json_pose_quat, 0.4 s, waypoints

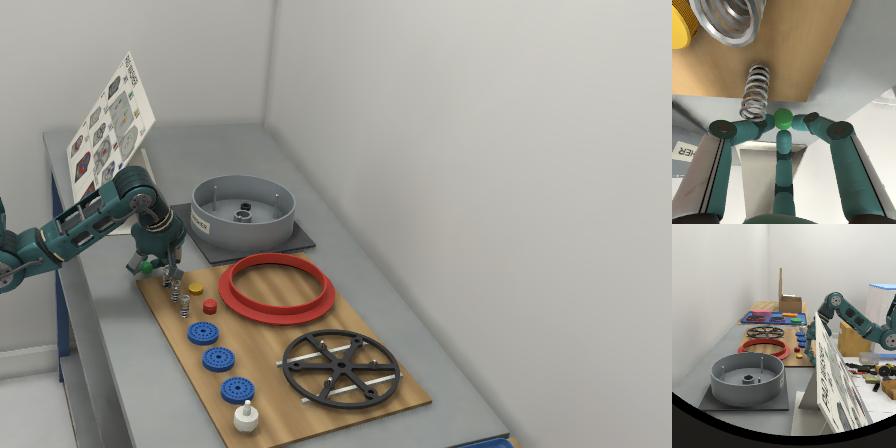R 413 76 37, -11 51 -85, -93 24 26, 13, tips 0 -20 152, 16 9 152, -6 4 147. Base. Camera 108 -1301 945, 40 78 -49, 91 -39 13
{"arm": {"position": [0.413, 0.076, 0.037], "rotation": [0.112, -0.562, 0.781, 0.249], "gripper": 0.013, "thumb": [0.000, -0.020, 0.152], "index": [0.016, 0.009, 0.152], "middle": [-0.006, 0.004, 0.147]}, "base": [0.000, 0.000, 0.000]}

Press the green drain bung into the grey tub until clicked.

{"arm": {"position": [0.411, 0.083, 0.091], "rotation": [0.119, -0.541, 0.795, 0.245], "gripper": 0.000, "thumb": [0.000, -0.013, 0.149], "index": [0.006, 0.004, 0.147]}}
